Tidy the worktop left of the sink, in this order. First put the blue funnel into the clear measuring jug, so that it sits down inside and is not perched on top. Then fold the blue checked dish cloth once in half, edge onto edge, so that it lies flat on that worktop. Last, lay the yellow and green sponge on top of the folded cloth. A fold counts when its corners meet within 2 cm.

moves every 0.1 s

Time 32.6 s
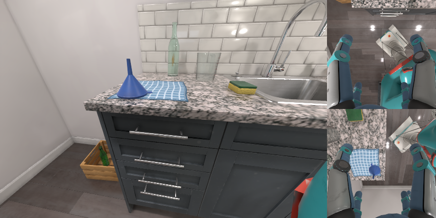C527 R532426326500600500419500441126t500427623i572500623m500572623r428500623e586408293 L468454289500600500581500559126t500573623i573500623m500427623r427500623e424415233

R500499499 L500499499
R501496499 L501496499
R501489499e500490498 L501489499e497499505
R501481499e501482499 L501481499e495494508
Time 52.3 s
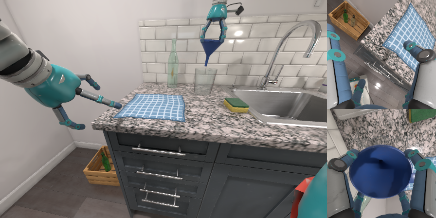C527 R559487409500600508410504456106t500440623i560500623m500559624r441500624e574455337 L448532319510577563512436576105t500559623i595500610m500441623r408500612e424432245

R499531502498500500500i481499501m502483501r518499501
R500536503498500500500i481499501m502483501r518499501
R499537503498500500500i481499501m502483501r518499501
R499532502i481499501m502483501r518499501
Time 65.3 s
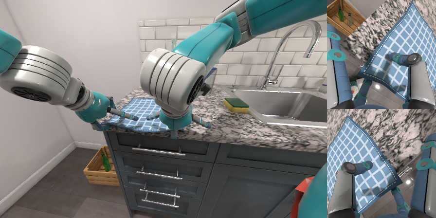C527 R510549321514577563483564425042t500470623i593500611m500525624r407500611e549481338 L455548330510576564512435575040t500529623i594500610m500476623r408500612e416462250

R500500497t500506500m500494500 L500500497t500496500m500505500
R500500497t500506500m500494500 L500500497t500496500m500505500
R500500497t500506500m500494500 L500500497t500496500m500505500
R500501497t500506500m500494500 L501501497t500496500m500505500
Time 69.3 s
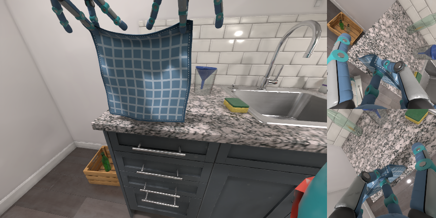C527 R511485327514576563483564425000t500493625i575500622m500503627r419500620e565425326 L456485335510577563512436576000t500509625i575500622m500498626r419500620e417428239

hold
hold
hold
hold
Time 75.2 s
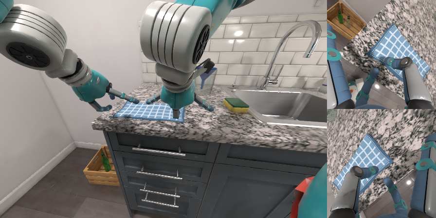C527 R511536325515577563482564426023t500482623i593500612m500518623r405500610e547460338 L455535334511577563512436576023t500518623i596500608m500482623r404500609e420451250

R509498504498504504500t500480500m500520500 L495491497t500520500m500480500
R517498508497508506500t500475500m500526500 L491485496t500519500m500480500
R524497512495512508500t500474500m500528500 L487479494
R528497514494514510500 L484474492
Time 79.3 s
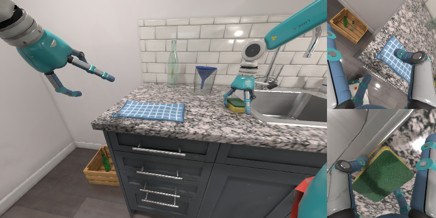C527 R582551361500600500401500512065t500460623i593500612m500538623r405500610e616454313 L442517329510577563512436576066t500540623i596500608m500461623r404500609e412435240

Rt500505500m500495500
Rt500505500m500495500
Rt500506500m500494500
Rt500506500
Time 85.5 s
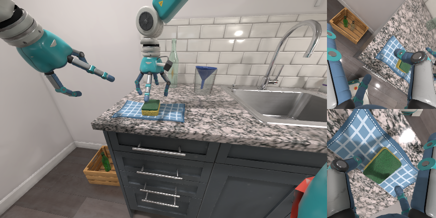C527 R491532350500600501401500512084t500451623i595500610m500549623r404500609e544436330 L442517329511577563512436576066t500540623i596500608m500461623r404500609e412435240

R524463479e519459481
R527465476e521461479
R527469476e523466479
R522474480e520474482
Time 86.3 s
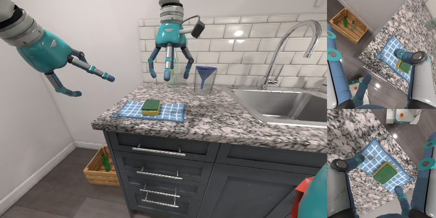C527 R505515338500600500401500512084t500451623i595500610m500549623r404500609e557414318 L442517329510577563512436576066t500540623i596500608m500461623r404500609e412435240

hold
hold
hold
hold
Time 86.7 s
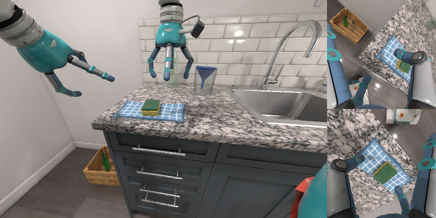C527 R505515338500600500401500512084t500451623i595500610m500549623r404500609e557414318 L442517329510577563512436576066t500540623i596500608m500461623r404500609e412435240

hold
hold
hold
hold
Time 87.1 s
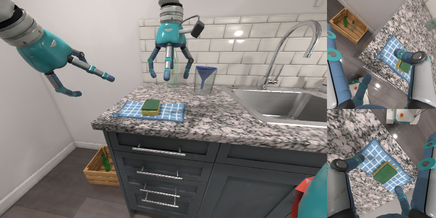C527 R505515338500600500401500512084t500451623i595500610m500549623r404500609e557414318 L442517329510577563512436576066t500540623i596500608m500461623r404500609e412435240

done
